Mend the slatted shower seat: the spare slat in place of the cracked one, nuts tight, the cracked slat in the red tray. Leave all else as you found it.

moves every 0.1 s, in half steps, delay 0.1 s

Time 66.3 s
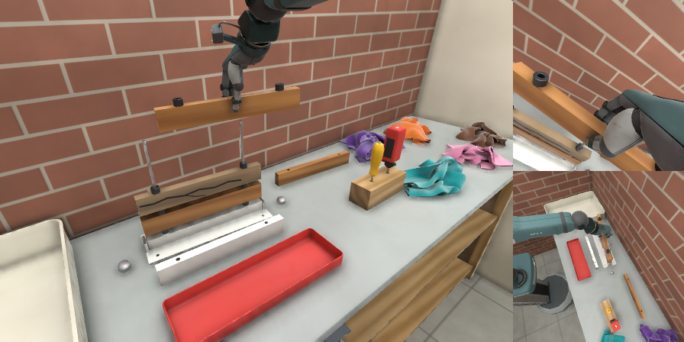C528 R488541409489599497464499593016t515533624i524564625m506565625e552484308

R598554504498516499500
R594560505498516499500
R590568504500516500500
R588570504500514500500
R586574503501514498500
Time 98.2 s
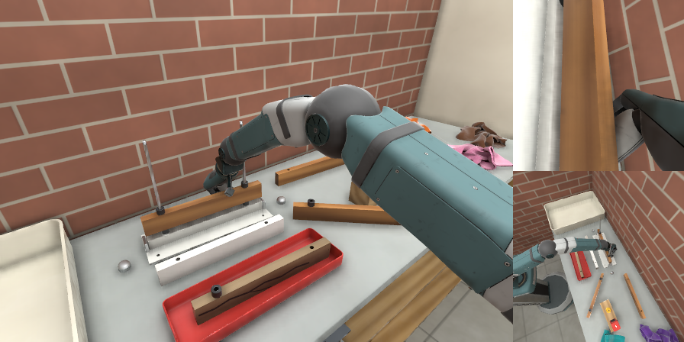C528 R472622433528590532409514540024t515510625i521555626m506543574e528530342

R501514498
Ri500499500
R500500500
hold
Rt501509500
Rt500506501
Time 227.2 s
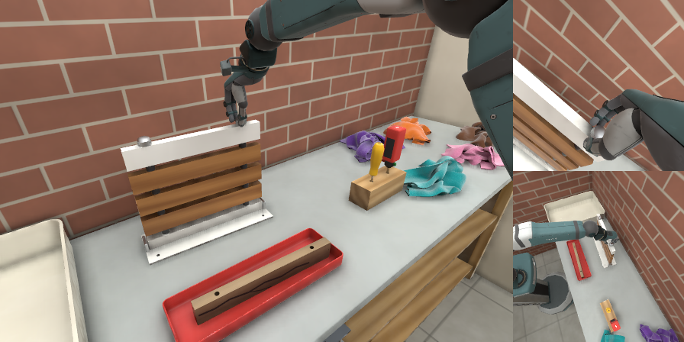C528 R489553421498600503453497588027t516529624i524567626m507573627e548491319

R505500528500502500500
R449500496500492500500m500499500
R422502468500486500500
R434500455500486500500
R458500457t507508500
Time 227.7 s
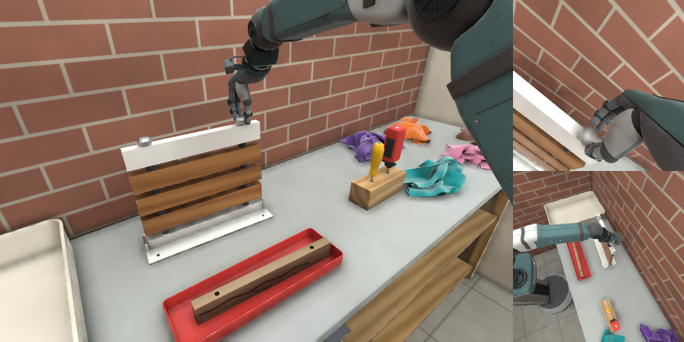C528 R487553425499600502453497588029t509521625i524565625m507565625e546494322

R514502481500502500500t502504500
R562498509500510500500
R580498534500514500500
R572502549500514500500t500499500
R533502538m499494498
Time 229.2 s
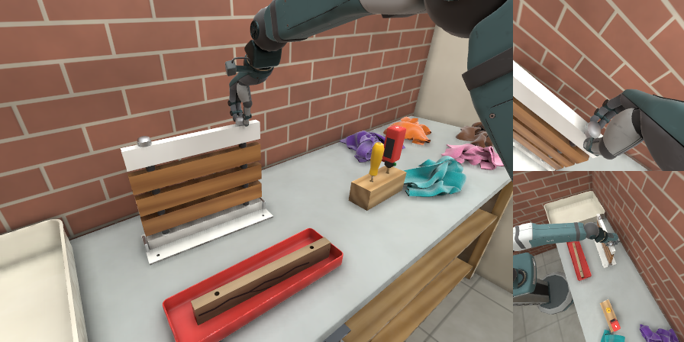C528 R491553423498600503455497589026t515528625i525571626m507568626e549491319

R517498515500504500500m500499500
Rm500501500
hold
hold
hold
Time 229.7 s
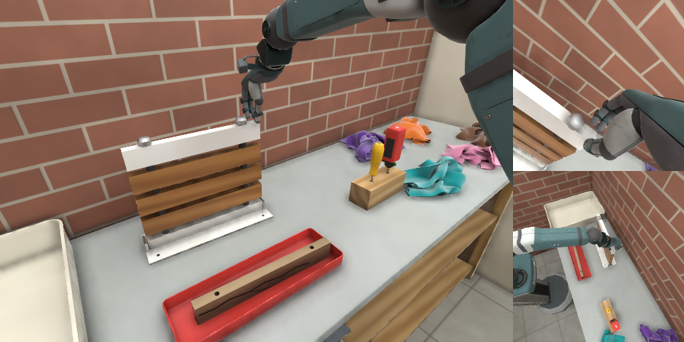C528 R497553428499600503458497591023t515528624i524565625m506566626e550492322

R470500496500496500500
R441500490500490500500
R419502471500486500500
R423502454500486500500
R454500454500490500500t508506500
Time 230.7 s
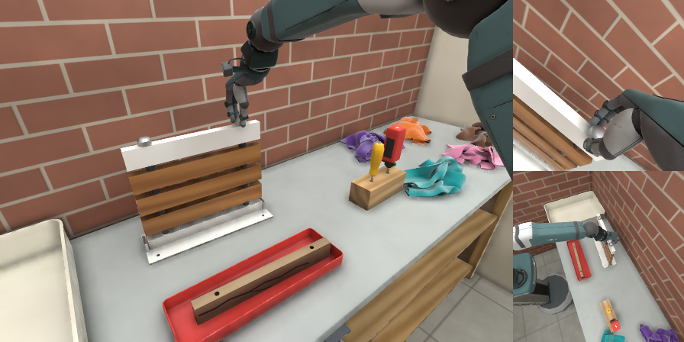C528 R489553422498600503454496589027t515528624i525569626m507571627e548491319

R490500520500500500500m500498499
R440500492502490501500
R423502464500486500500
R433500450500486500500
R471502463t508508499
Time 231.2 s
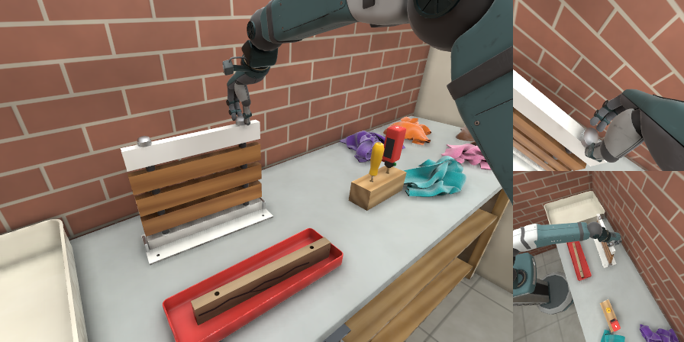C528 R486553424498600503452497588030t509521625i524565625m506565625e546494322

R523500485500502500500t503503499
R568498517499512502500t500501499
R581498539500516500500t499499500
R562502546498512499500
R527502537
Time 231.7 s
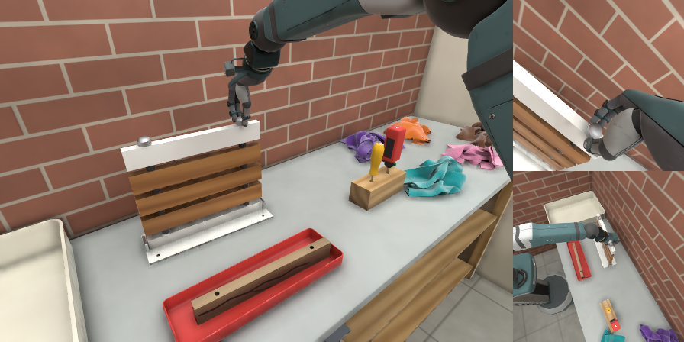C528 R491554423498600503455496589026t515528624i525570626m507569626e549491319

R469500508500496500500
R429502480500488500500
R424498458502486501500
R443500451502488501500t506505500
R491502471500496500500t505507499
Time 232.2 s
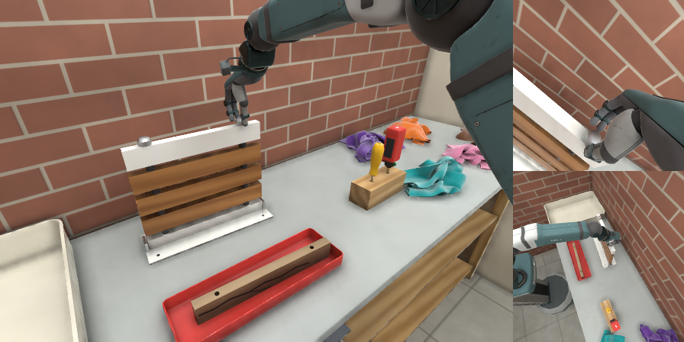C528 R485554423498600503452497587029t512522625i524565625m506566625e546494322

R544500498500506500500t501502500
R576498527500514500500
R579500545500516500500
R548502542m499493498
R505500526498502499500m500498500
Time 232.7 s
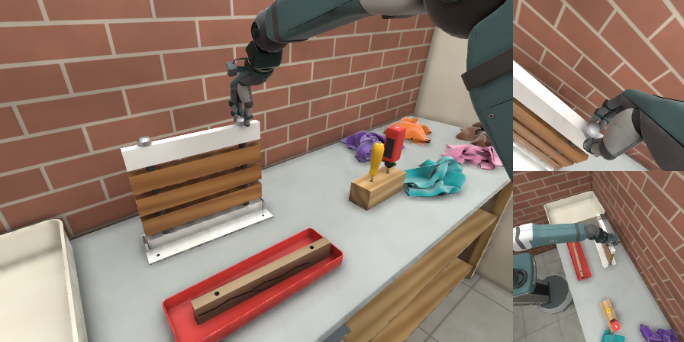C528 R492554424498600503455496589026t515528624i525570626m506567625e549491320

R449500496500492500500
R421502470500486500500
R434498455500486500500
R458500457t510507500
R513502483500502500500t504504499
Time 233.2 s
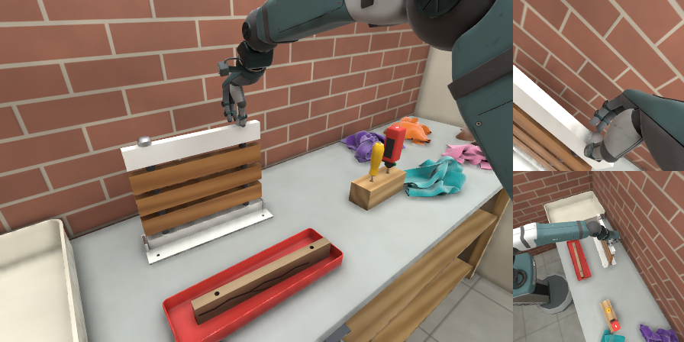C528 R484554422499600503450497587026t513524625i524565625m506565625e545493321

R562500509500510500500t501501500
R580498534500514500500t499500500
R572502547500514500500
R535502539m499493498
R484500519500498500500m500499499
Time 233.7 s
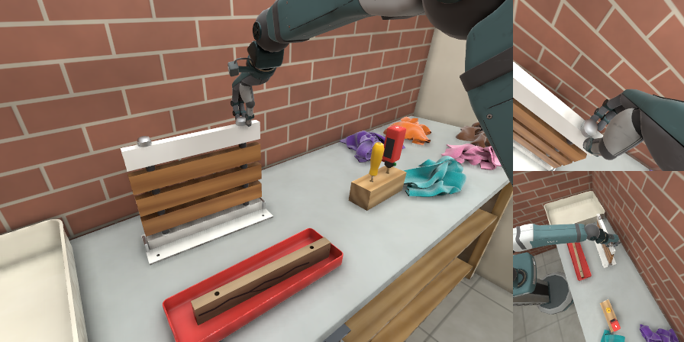C528 R493554425499600503456497590025t515528625i525569626m507567626e549491320

R434500484500490500500
R419500461500486500500m500501500
R440498453500488500500
R475500462t509508499
R533502492500504500500t503503499
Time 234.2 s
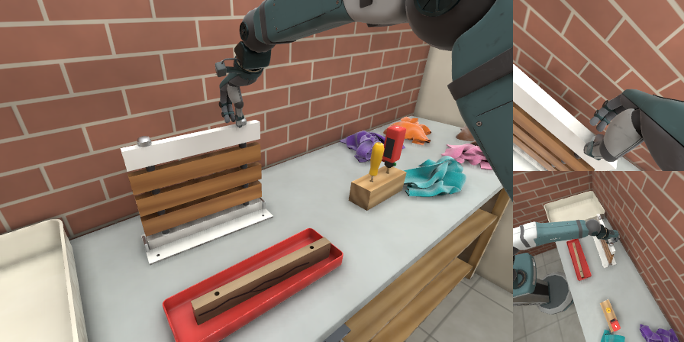C528 R483554421498600503450497587025t513526625i524565625m506566625e545493321

R575498523500512500500t500501500
R578498542500516500500t499499500
R566502547500514500500m499492498
R545500533
R519500515500504500500m500499500
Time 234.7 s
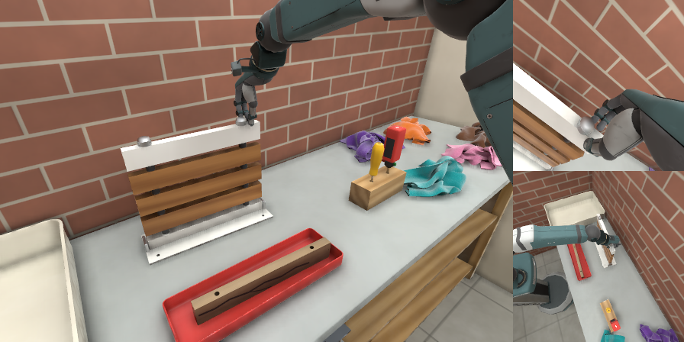C528 R495554426498600503457497590024t515528624i524567626m506566625e549492321

R501502502
hold
hold
hold
Rt500492500i500508500m500508500
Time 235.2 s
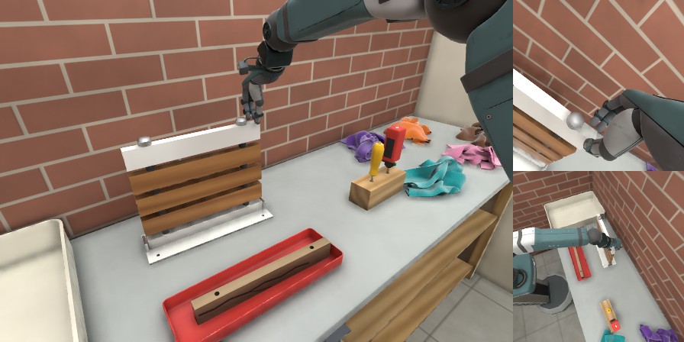C528 R497554428498600503459497591023t515528624i524565625m506565625e550492322

hold
hold
hold
Rm500501500
hold
R494498498503494497500
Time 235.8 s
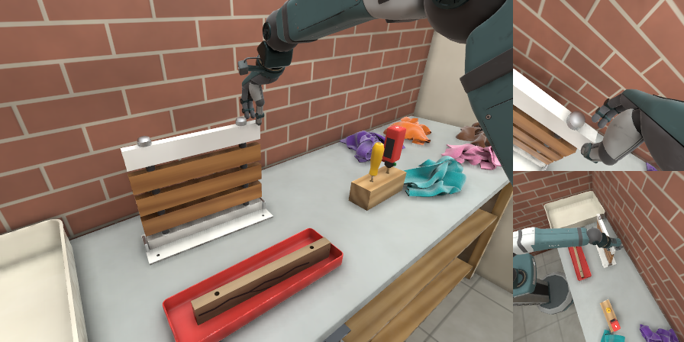C528 R497554428498600503459497591039t515520624i524573625m506573625e550492322

R486500492507482491500
R478500488510474486500
R477500487511472484500
R477500487511472484500
R477500487511472484500
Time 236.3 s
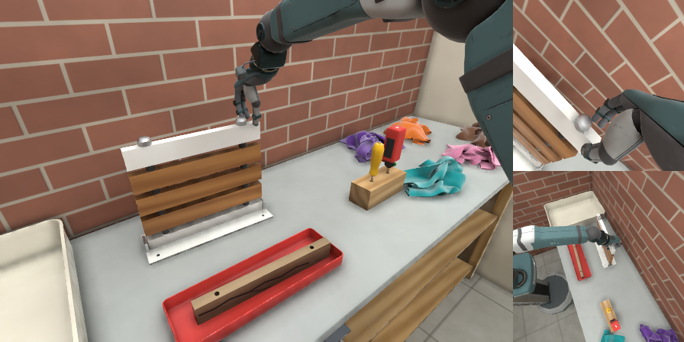C528 R494554426506599509445496583039t515520624i524573625m506574625e549492321

R477500487512472485500
R477500487512472485500
R482500489510478488500
R489500493
hold
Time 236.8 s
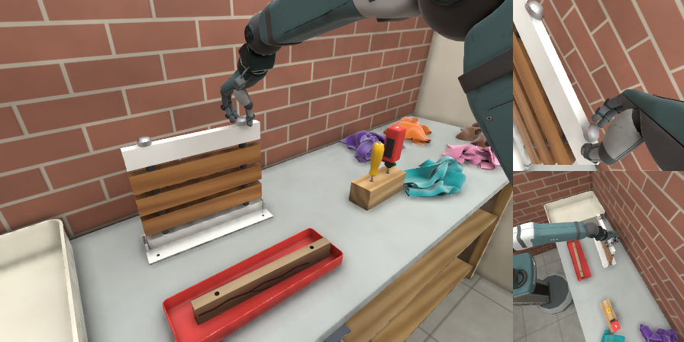C528 R489554424515596522426497568039t515520624i524573625m506574625e547491319

hold
hold
Rt500505500i500495500m500495500
hold
Ri500495500m500495500
Rt500503500i500495500m500495500
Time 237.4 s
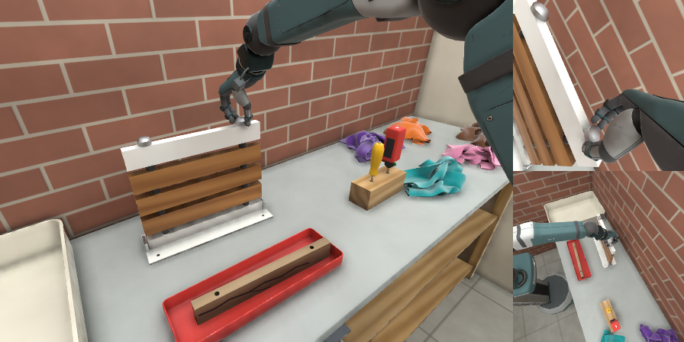C528 R488554423516596522426497567031t515524624i524569625m506569625e547491319

Rt500503500i500495500m500495500
Rt500503500i500495500m500495500
Rt500501500i500495500m500495500
Ri500499500m500499500
Rt501512497i499495498m500495497
Rt502524492i498490496m499490495
Rt503532488i497485494m499485493
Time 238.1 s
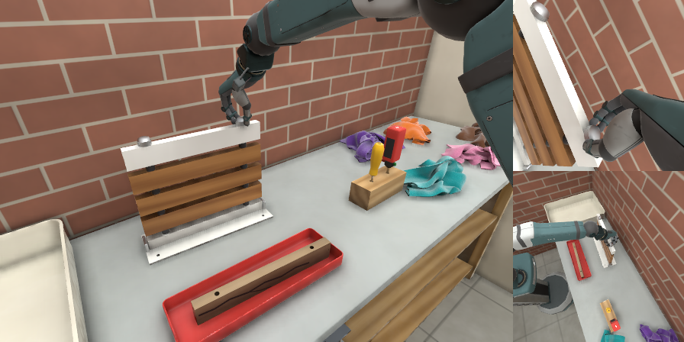C528 R488554423515596522426497567021t516527624i524563625m506563625e547491319

hold
R499498502497506503500i498485495
R501498502489518511500
R503498505485528517500
R503498505484532520500
R505498505484532520500
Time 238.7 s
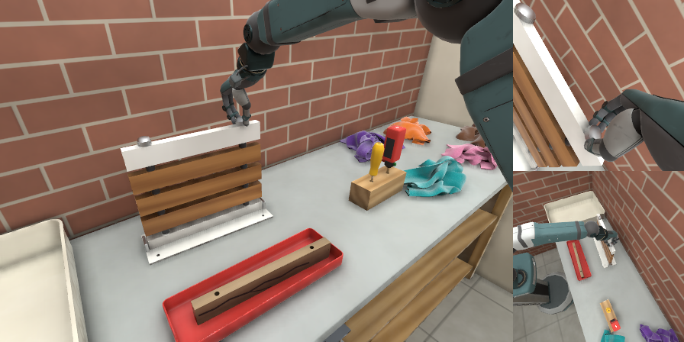C528 R488554423511598514434497575019t514528624i524561625m506563625e547492320

R505498504486532521500
R505498504488534522500t508531488i497487495
R507498504490534522500
R507500504490534522500
R508500502491532525500t511531488m499485493
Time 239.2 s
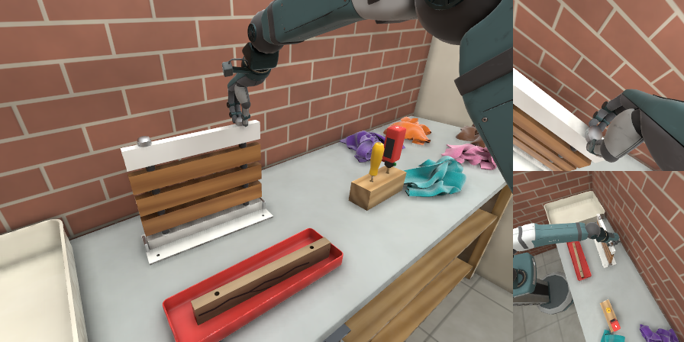C528 R488554423495600501458496591018t510529624i524560625m506563625e547492320

R508500502493532525500
R508500500493532525500
R506500502494526521500t512530488
hold
hold
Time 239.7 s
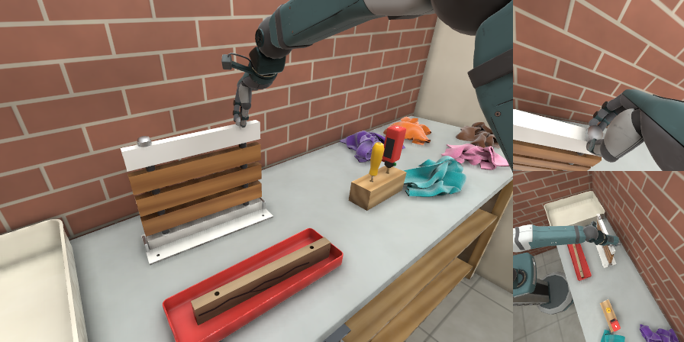C528 R488554424474597499484497599019t510529623i524561625m506564625e549490318

hold
Rt507516496i499493498m500491497
Rt499500500i500501500m500499500
Rt500498500i500502500m500502500
R502500501t500496500i500504500m500505500
Rt502492500i500511500m500510500
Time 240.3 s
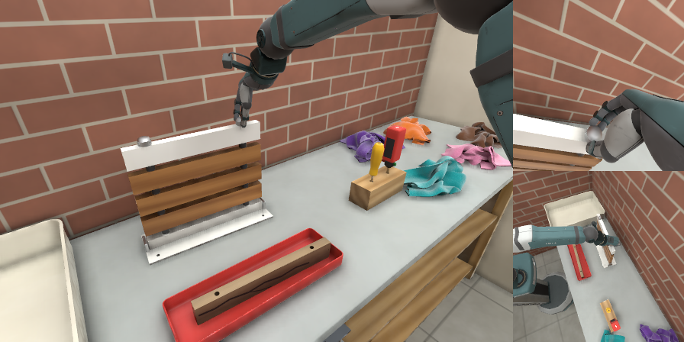C528 R489554424473596499486497599024t510526624i524563625m506565625e550490318

Rt504492500i499511499m500508500
Rt504495500i499507499m500504500
Rt503499500i500502500
hold
Rt501501501
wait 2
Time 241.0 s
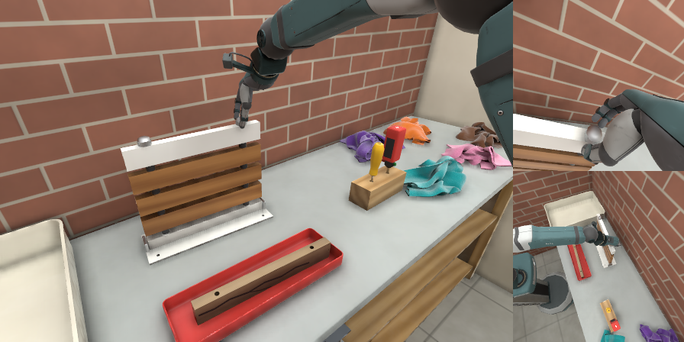C528 R489554424473596499486497599040t515520624i524574625m506574625e550490318

hold
R500500500501498498500
R500500500503488490500
R498500499505478481500
R496498499506470477500
R494498498507468475500
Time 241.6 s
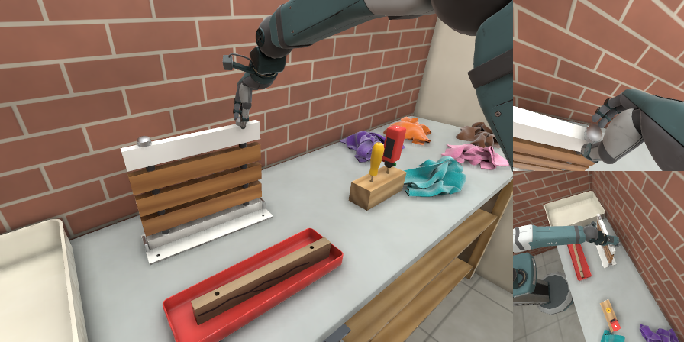C528 R489554424479598499478496598039t515520625i524574625m506574625e549491319

R494500498508468477500
R496500499510468478500
R496498499512468478500
R497500497512468478500
R497502497514468479500
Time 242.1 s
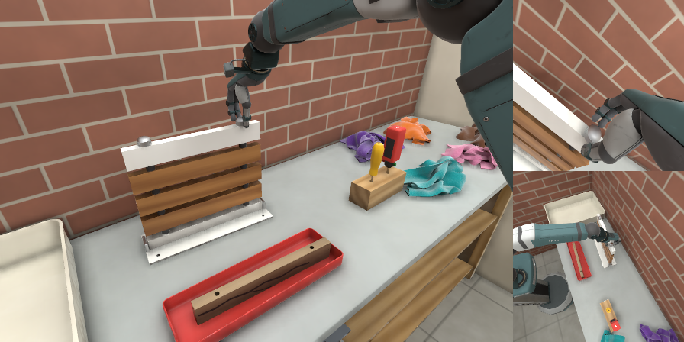C528 R488554424500600504451496587039t515520625i524574625m506574625e547492320

R497500497514468479500
R497500495516468480500
R497500495517470482500
R497500497511480489500
hold
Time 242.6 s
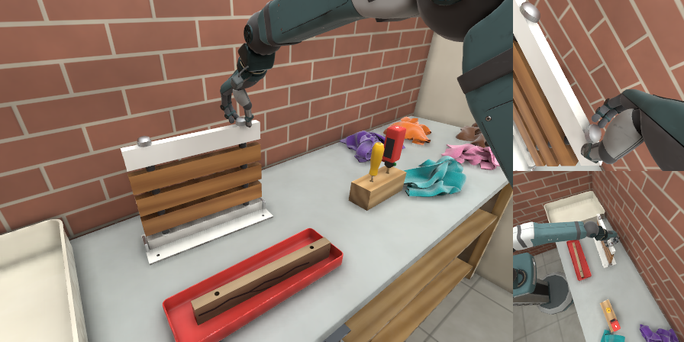C528 R488554423514597520428496569039t515520625i524574625m506574625e547491319

hold
hold
Rt500506500i500495500m500496500
hold
Rt500506500i500495500m500496500
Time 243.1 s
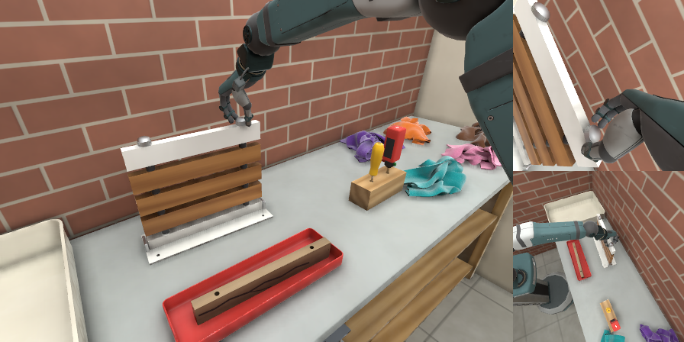C528 R488554423516596522425497567034t515523625i524571625m506572625e547491319

Rt500505500i500495500m500496500
Rt500500499i500495500m500496500
Ri500495500m500496500
Ri500495500m500496500
Rt500499500i500495500m500496500
Ri499500500m500495500
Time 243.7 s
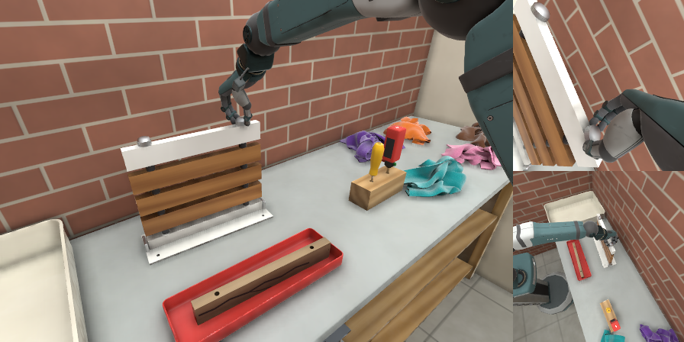C528 R488554423515596522426497567024t515525624i524563626m506565625e547491319

Rt501506499i499497499m500498499
Rt502518496i498491497m500493497
Rt503529490i498485494m499488493
R502500501499502502500t503530489i498484494m499486493
R502500501493512509500t503530489i497483494m499485493
R503498503486524515500
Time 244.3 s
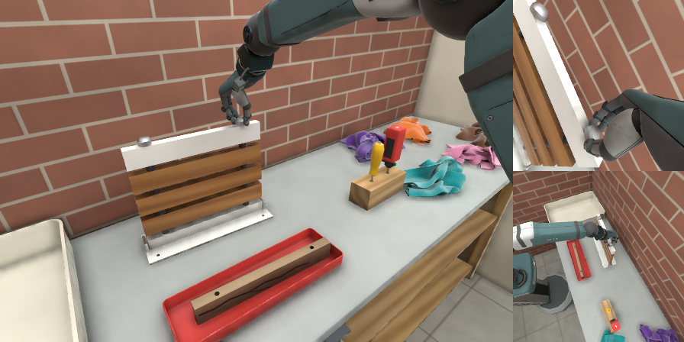C528 R488554423515597522427496568019t515528624i524562625m505563624e547491319

R503498503483532518500
R505498505484532520500t506530489
R507498504486532521500
R507498504486534521500
R509500505488534522500t511530488
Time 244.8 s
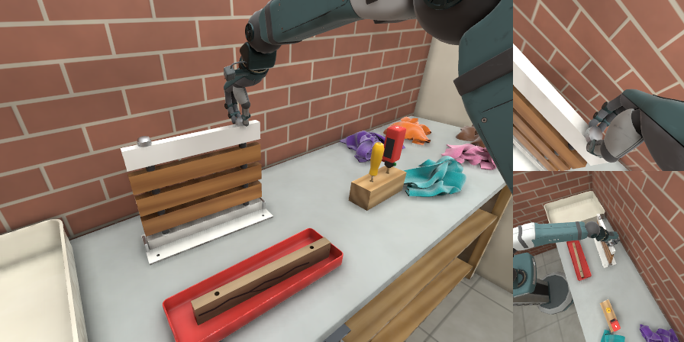C528 R488554423502600506448496585019t510528624i523560625m505563625e547492320

R509500505490534522500
R512500503491534525500
R512500503491534525500
R510500501493534525500
R510500501494530523500
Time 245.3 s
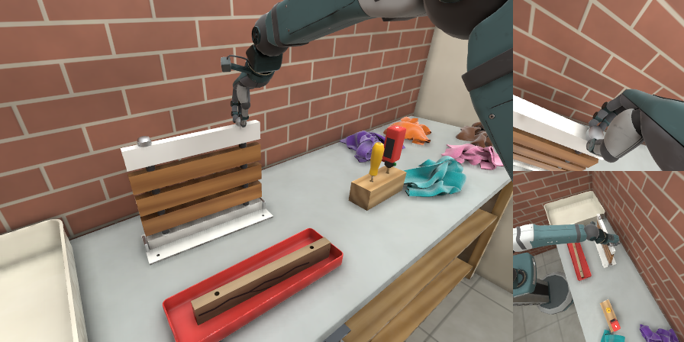C528 R488554423482598499475496597018t510529623i524560625m505564625e548491319

R510500501496520515500
R508500502t512528489m500482493
hold
hold
Rt509522493i498488495m500486495
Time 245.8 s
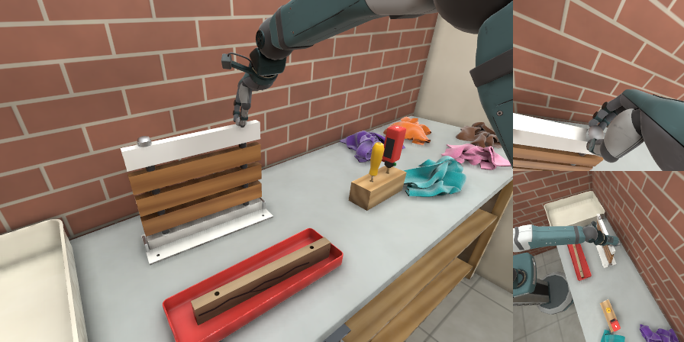C528 R488554423473596499486497599018t511530623i524560625m506565625e549490318

Rt503508499i499496499m500495499
Rt499499500i500501500m500501500
Rt499497500i499503500m499503500
Rt500496500i499504500m499505500
Rt502491500i500512499m500510500
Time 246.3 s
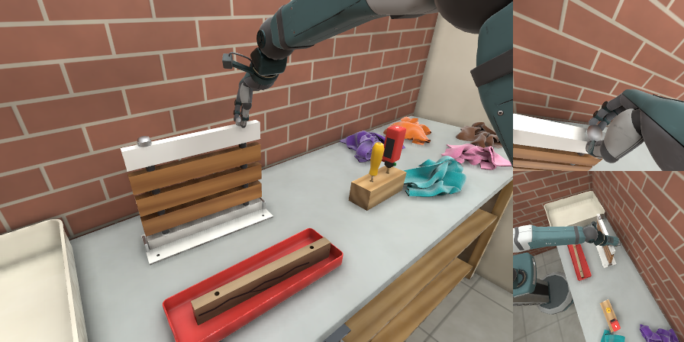C528 R489554424473596499487497599024t510527624i524564626m506567625e550490318

Rt504493501i499513499m501506500
Rt504496500i500508499
Rt502500500i500501500
Rt501500500
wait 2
R507498504505490491500
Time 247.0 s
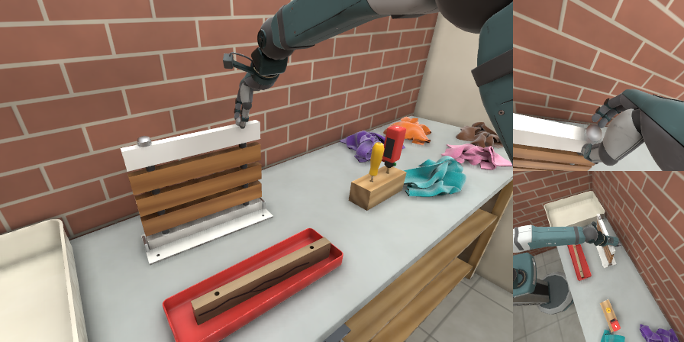C528 R489554424473596499487497599040t514520624i524574625m507574625e550490318

R514498508507480481500
R520498512509474475500
R520498512507472475500
R520500512507472475500
R518500511506474477500
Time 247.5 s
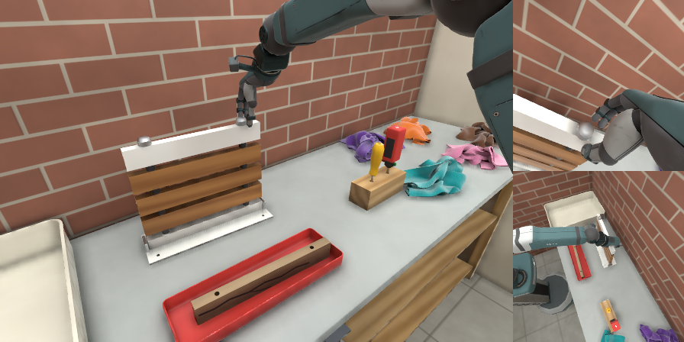C528 R493554425488599501470495595040t514520624i524574625m507574625e550491320

R512500508504484487500
hold
hold
R500500500500500500500
Rt501505500i500495500m500495500
hold
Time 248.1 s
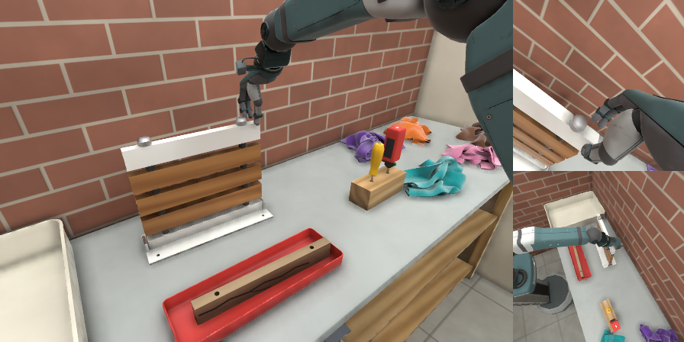C528 R496554427498600503458496591040t514520624i524574625m507574625e550492321

Ri500495500m500495500
Rt500503500i500495500m500496500
Rt500503500
Rt500503500i500498500
Rt501507499i499497499m500496499
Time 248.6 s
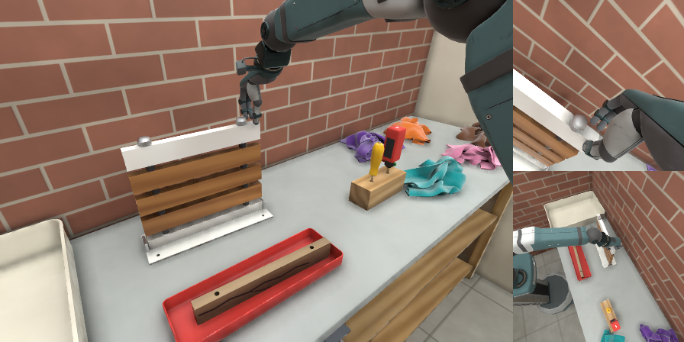C528 R496554427498600503458496591026t515525624i524566625m507567625e550492321

Rt500502500i499500500m500499500
Rt500508498i499496499m500496499
Rt499498501i501501501m500502501
hold
hold
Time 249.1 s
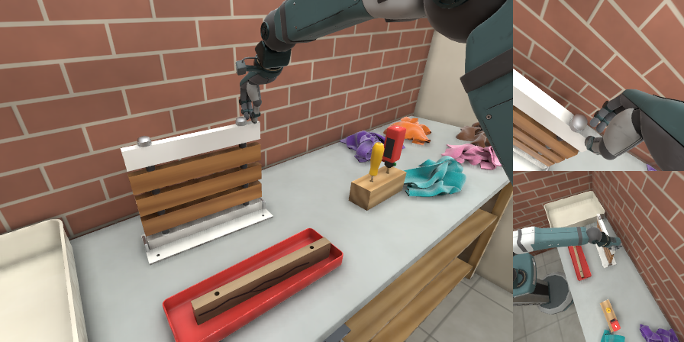C528 R496554427498600503458496591017t515532623i523563625m507564625e550492321

Ri500501500
R498500499
R482500497500496500500
R464498496500494500500
R446498485500490500500
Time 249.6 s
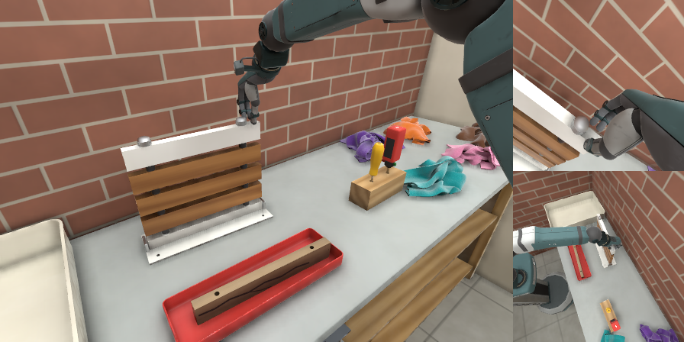C528 R493554427498600503457496590023t515528625i524566625m507566626e549492322

R437500472500488500500
R444500462502488501500t505502500
R460500464t509507499
R498500479t503504499
R531498494500504500500t500501500
